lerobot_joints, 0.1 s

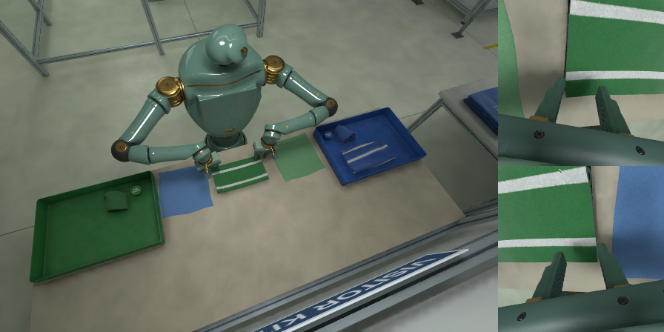R joints 89 52 -97 133 102 -86 101, 359 -153 68, -1 19 -98, 8 -98 -20, 41. L joints 88 41 -95 129 102 -89 106, 362 99 68, -2 -19 -98, -14 -97 19, 41. Torso joints 277. Base. Camera 879 -190 1094, -42 19 -89, 33 94 4
{"right_j1.pos": 89.3, "right_j2.pos": 52.4, "right_j3.pos": -96.6, "right_j4.pos": 132.7, "right_j5.pos": 102.4, "right_j6.pos": -86.1, "right_j7.pos": 101.4, "right_grip.pos": 37, "left_j1.pos": 88.4, "left_j2.pos": 41.0, "left_j3.pos": -95.2, "left_j4.pos": 128.8, "left_j5.pos": 102.4, "left_j6.pos": -88.8, "left_j7.pos": 106.4, "left_grip.pos": 37, "t1.pos": 277.1, "forward.pos": 0.0, "left.pos": 0.0, "turn_left.pos": 0.0}

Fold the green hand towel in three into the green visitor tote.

{"right_j1.pos": 88.9, "right_j2.pos": 53.2, "right_j3.pos": -96.4, "right_j4.pos": 132.7, "right_j5.pos": 101.2, "right_j6.pos": -84.7, "right_j7.pos": 105.8, "right_grip.pos": 37, "left_j1.pos": 88.2, "left_j2.pos": 41.4, "left_j3.pos": -95.1, "left_j4.pos": 128.4, "left_j5.pos": 101.8, "left_j6.pos": -87.6, "left_j7.pos": 110.7, "left_grip.pos": 37, "t1.pos": 277.0, "forward.pos": 0.0, "left.pos": -0.1, "turn_left.pos": 0.0}
